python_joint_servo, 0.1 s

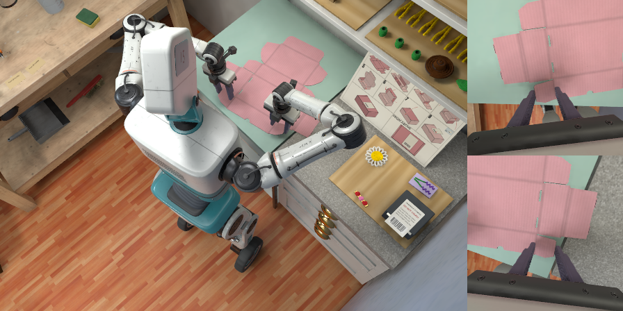R joints 110 36 -123 121 -86 61 -100, 367 -133 43, 0 6 -100, -2 -100 -6, 51. L joints 87 43 -96 120 -96 81 -103, 371 136 44, 0 -5 -100, -1 -100 5, 51. Torso joints 399. Base. Camera -258 -545 1530, 26 30 -92, 58 -81 -10
right.servo_j([1.920, 0.631, -2.151, 2.114, -1.495, 1.057, -1.745])
right.gripper.move(0.051)
left.servo_j([1.511, 0.748, -1.681, 2.100, -1.672, 1.412, -1.794])
left.gripper.move(0.051)
torso.move(0.399)
base.move(0.000, 0.000, 0.000)

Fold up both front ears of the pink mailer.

right.servo_j([1.939, 0.618, -2.115, 2.114, -1.454, 1.072, -1.743])
right.gripper.move(0.050)
left.servo_j([1.527, 0.737, -1.652, 2.105, -1.640, 1.413, -1.782])
left.gripper.move(0.050)
